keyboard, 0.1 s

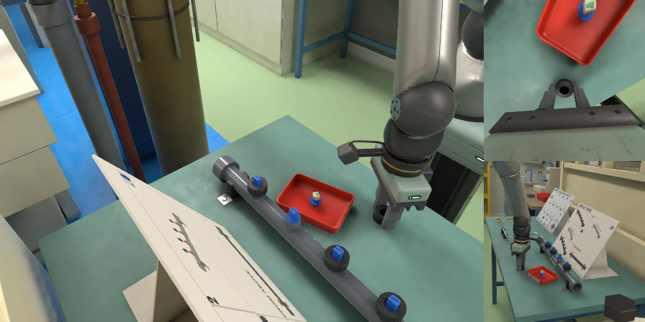R 230 501 393, 1 100 0, -5 0 100, 33. Camera 515, -3 68 73, 100 4 0

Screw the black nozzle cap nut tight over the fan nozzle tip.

> a1 r5 q1 x33
